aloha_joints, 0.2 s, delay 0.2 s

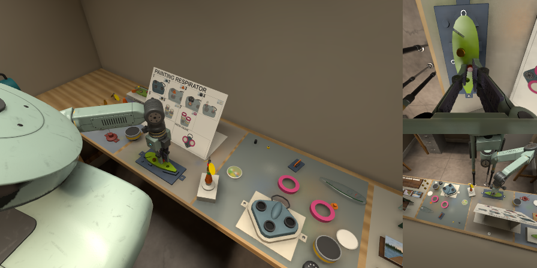R joints -79 109 75 131 67 88 -129, 562 55 883, 0 0 -100, 97 -26 0, 10. Torso joints 584. Base. Camera 77 -315 1568, 68 27 -68, 38 -93 1
[-1.385, 1.896, 1.318, 2.285, 1.163, 1.539, -2.243, 0.08, 0.584, 0.000, 0.000, 0.000]

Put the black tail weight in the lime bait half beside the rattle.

[-1.385, 1.896, 1.317, 2.284, 1.163, 1.539, -2.243, 0.17, 0.584, 0.000, 0.000, 0.000]
